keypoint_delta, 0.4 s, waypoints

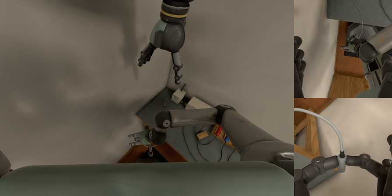R -34 660 183, -35 91 22, -91 -27 -30, 7, tips 0 -14 128, 23 78 145, 0 10 129, -23 78 145. L 47 217 294, -8 99 6, 76 10 -64, 126, tips 0 76 145, 23 -74 147, 0 -74 147, -23 -74 147. Base. Camera 752, 0 80 61, 100 0 0

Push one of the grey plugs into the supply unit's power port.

R484499444485495501497497507t500517489i500500500m500475482r500500500 L500500500 B500500500
